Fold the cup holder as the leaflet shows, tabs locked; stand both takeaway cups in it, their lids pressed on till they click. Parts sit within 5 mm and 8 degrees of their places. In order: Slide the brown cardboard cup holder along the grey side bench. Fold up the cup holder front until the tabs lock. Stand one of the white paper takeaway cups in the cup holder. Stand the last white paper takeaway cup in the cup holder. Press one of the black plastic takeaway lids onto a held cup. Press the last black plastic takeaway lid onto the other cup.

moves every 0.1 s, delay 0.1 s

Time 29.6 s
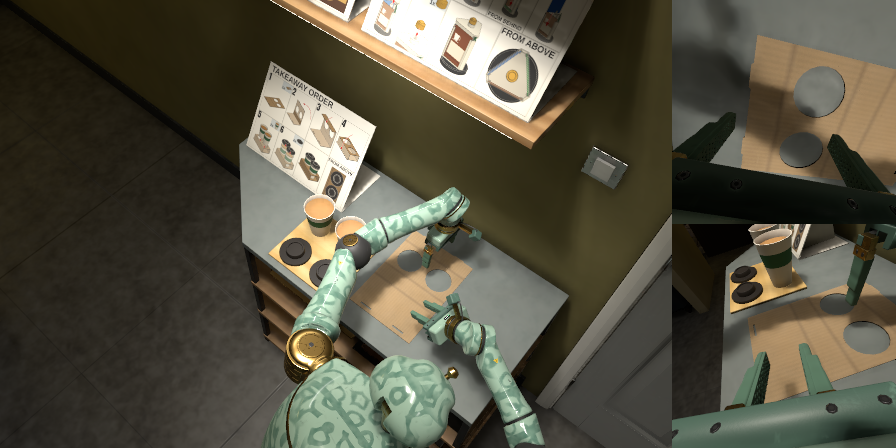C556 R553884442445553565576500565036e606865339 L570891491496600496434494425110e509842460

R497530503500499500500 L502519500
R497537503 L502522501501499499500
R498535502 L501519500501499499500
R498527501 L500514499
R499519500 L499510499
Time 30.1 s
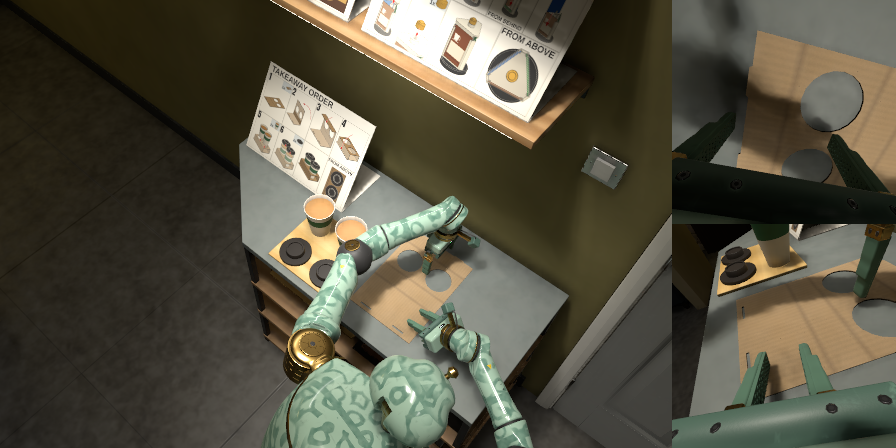C556 R552902443444553564576501566036e600874338 L571902492497600496436495424110e510847459

R500514500500500499500 L499508499
hold
R501511499
hold
hold
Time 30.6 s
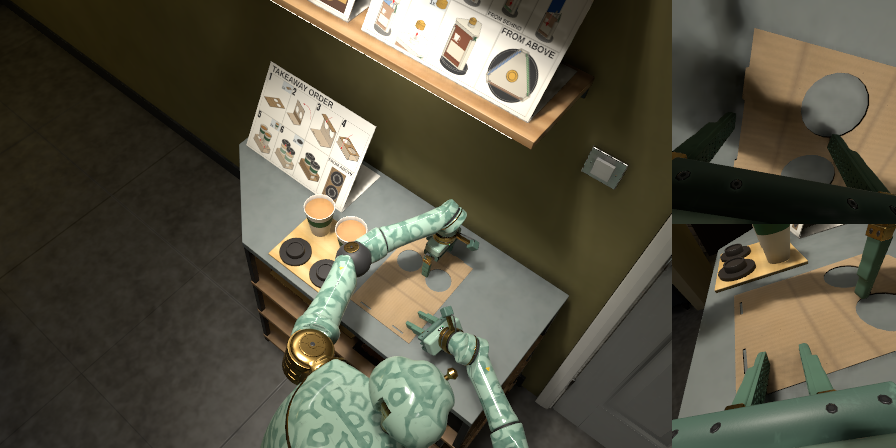C556 R552903443443551565575500566036e599875338 L571903492498600497436496423110e509848459

L496501495
L493500492
L493499494
L497498497
L499496497
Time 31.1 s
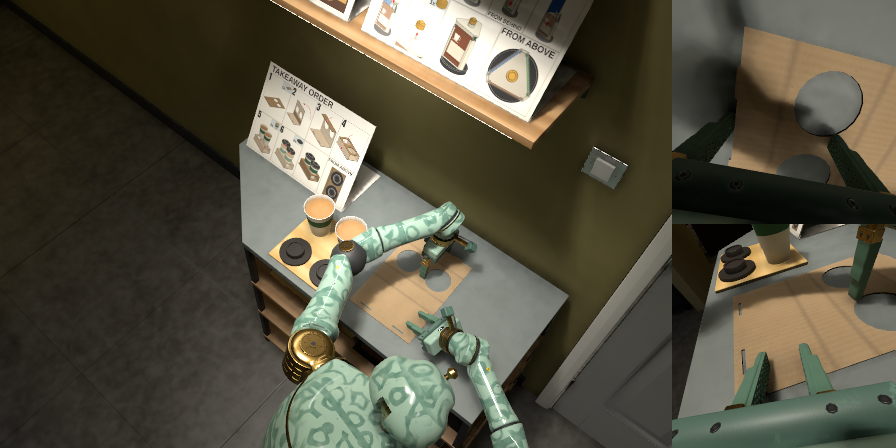C556 R552903443443551565575500566036e599875338 L570903490497600497436496423110e506849460

L499494497
L499494497497500499500
L499495498495500497500
L499494498492500493500
L499493497489500491500
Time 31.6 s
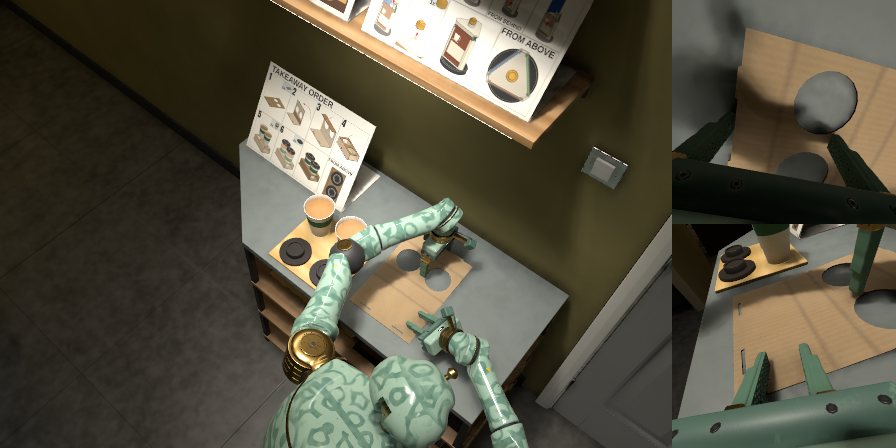C556 R552903443443551565575500566036e599875338 L569900490503600492436496423110e504848461

L499491497487499489500
L499491498487499489500
L498488498489500493500
L498485497491500499500
L498482497492500503500
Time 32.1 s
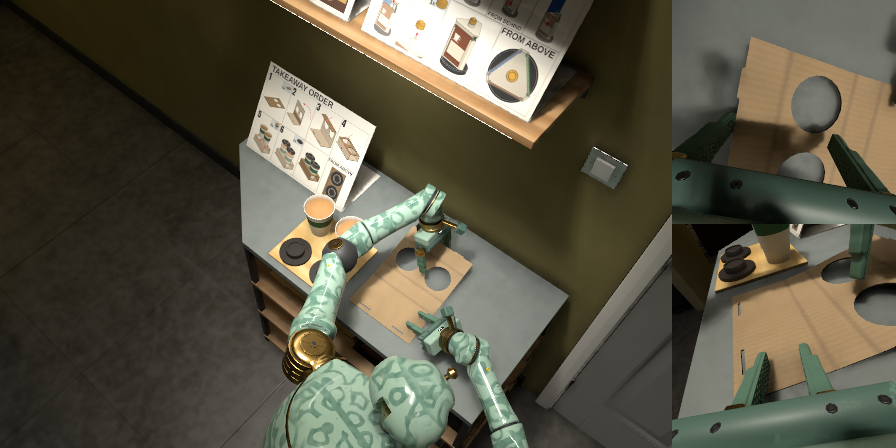C556 R552903443443551565575500566036e599875337 L569895489517595475436491424110e501849461

L497480496492500505500
L496477495493500505500
L496476494494500505500
L495475493495500504500
L494474492496500504500
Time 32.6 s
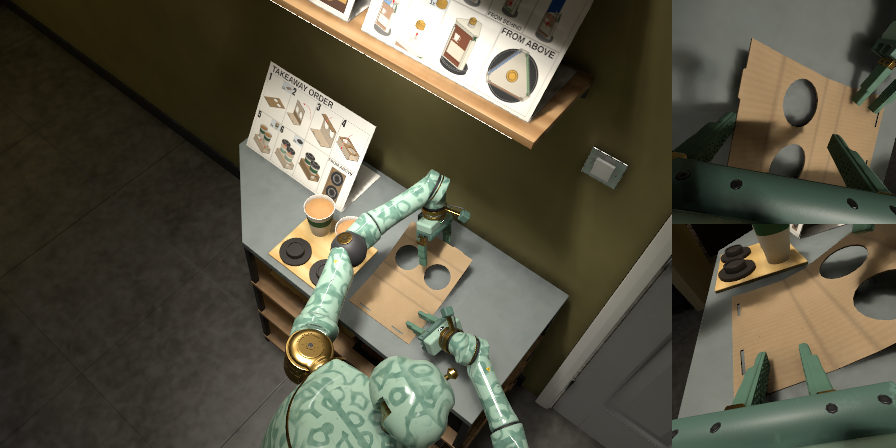C556 R552903443443551565575500566036e599875338 L567883487510592463438477425110e506839461

L492473490496501503500
L490473489496501503500
L488473486
L486473483498500502500
L482474480497500500500e474499505
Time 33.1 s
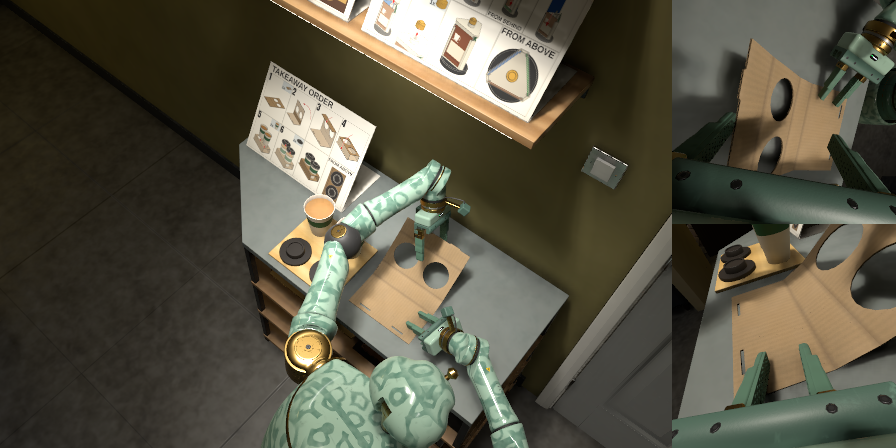C556 R552903443443551565575500566036e599875338 L562868480505591459439471427110e500832463

L480478477497500499500
L478484475499499498500
L477490473500499497500
L480495477501500497500
L485498484502501497500
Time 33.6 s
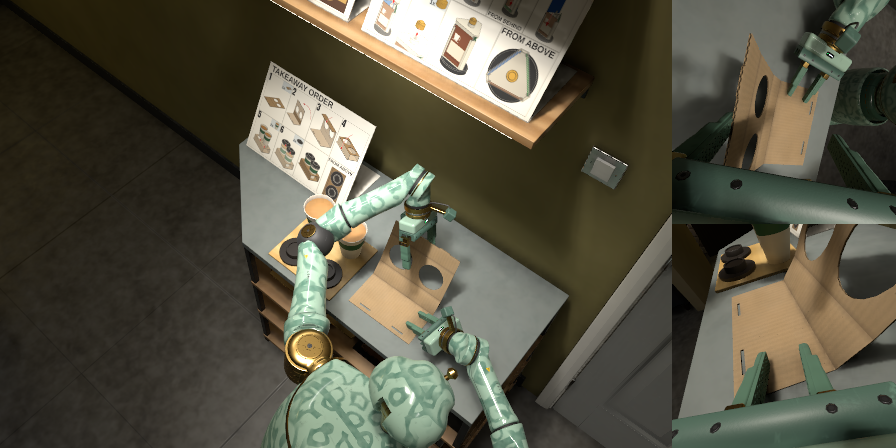C556 R552903443443551565575500566036e599875338 L551860467510591460438474426110e482836465

L492500491501500498500
hold
hold
hold
L501502501502501498460
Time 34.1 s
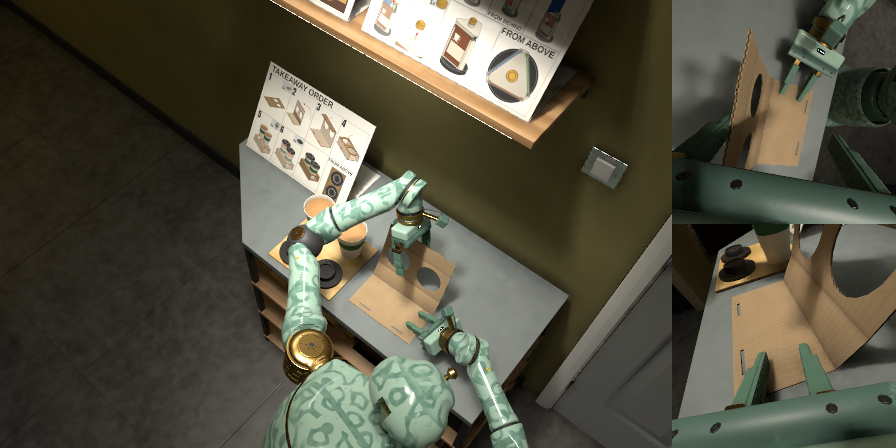C556 R552903443443551565575500566036e599875338 L549860465512591461438476425110e479838465

L502504502505500496460
L502505504508500493460
L502507505510499491460
L500507503512499490460
L498506499513499489461
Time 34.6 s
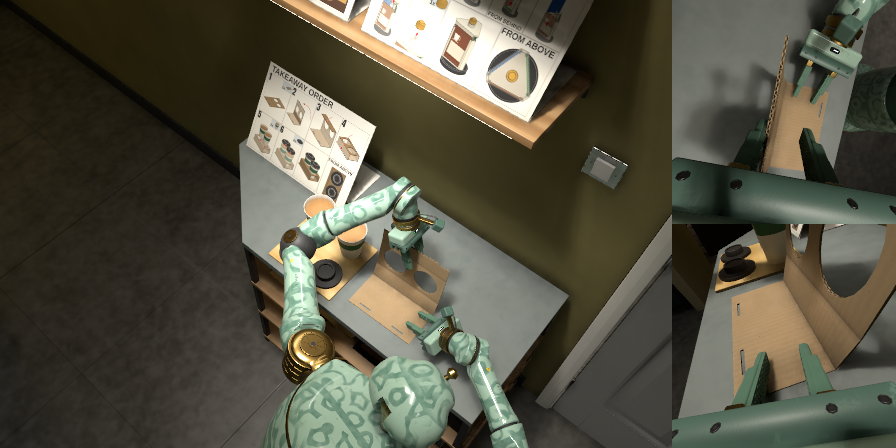C556 R552903443443551565575500566036e599875338 L549863466524594476436497423029e472841464

L494504493513500488500
L490503488513500488500
L488503486513500489500
L488503487512500490500
L491503490509500493500
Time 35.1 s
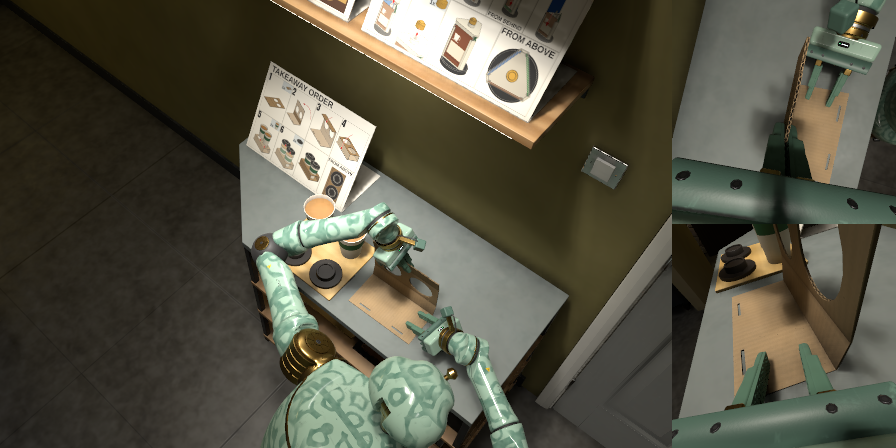C556 R551903443443551565575500566036e599875338 L545863460544590499440529426002e453839459

L493503493506500496500
L496504497505500497500
L499505500506500496500
L502508503507500495500
L505511507508500494500
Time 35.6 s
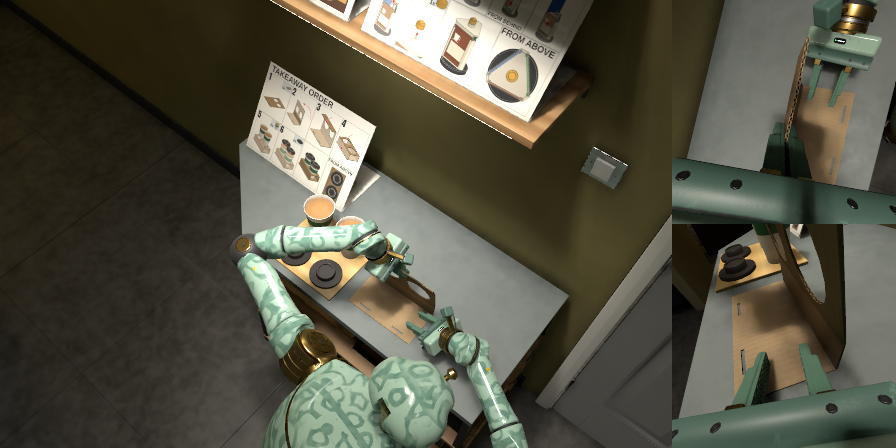C556 R551903443443551565575500566036e599875338 L543864458552585509443543430002e444832454

L512513515505500496500
L519514523
L523512528500500501500
L524510529
L523511528
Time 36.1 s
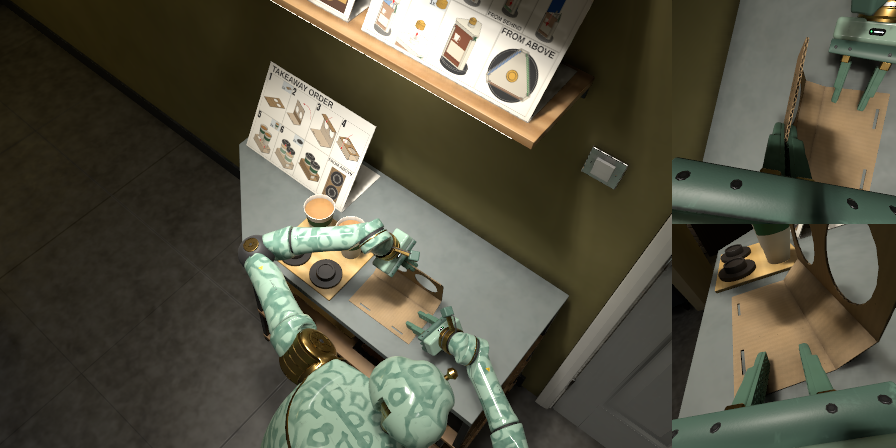C556 R552903443443551565575500566036e599875338 L552868469554583512444546432002e452841458

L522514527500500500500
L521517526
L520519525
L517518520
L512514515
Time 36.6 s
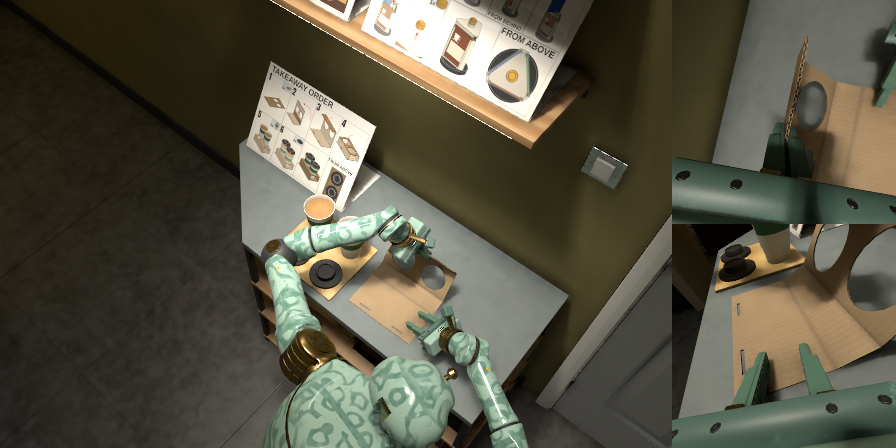C556 R552903443443551565575500566036e599875338 L562875481554583511444546431002e464849461

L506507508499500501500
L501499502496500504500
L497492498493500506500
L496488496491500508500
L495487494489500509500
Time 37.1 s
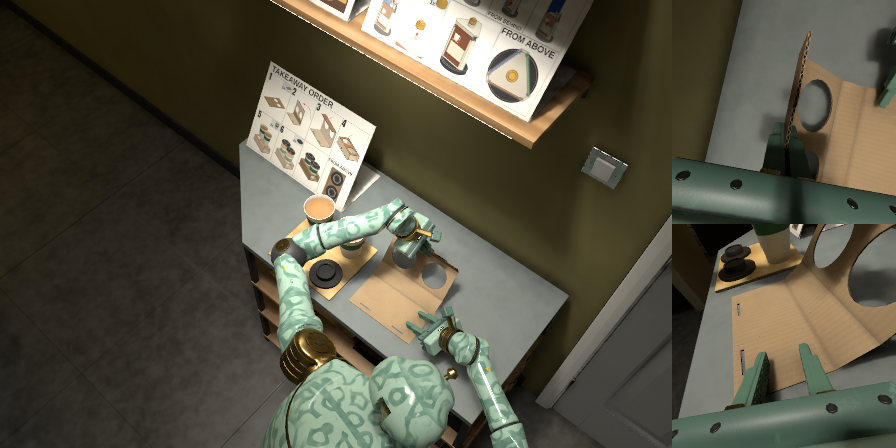C556 R552903443443551565575500566036e599875338 L562875482548588504441536428002e468849462

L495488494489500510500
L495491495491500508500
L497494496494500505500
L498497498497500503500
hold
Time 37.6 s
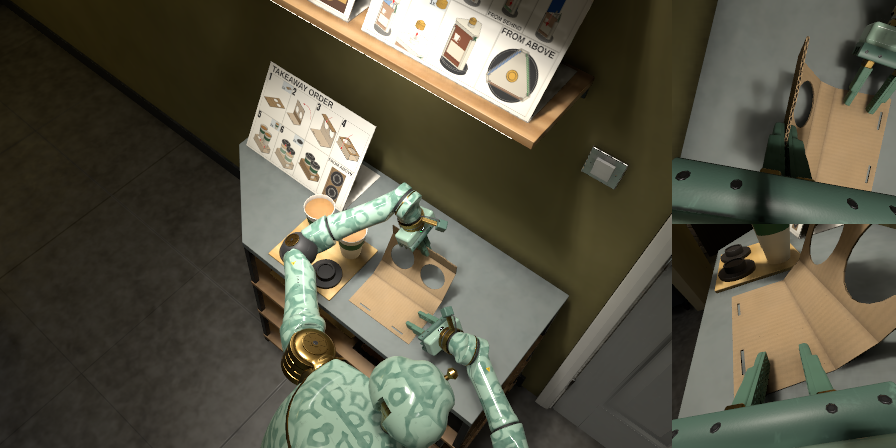C556 R552903443443551565575500566036e599875338 L559870479536593490437516424002e476844464

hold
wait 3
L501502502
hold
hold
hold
